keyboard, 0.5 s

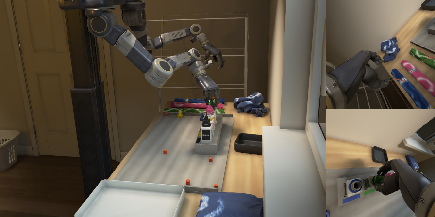R 199 524 1611, 0 100 -1, 61 0 -79, 29, tips 14 24 124, 24 69 126, 6 67 125, -10 43 56, -22 42 51. L 268 448 2052, 0 100 0, -89 0 47, 60, tips 15 -9 124, 24 -84 125, 7 -84 125, -10 -40 66, -22 -39 60. Base. Camera 674, -2 32 95, 100 5 0

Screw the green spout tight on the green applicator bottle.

R> s1 q56 z9 thumb 1 -2 0 index 0 3 0 middle 0 3 0 ring 0 -3 8 little -1 0 6
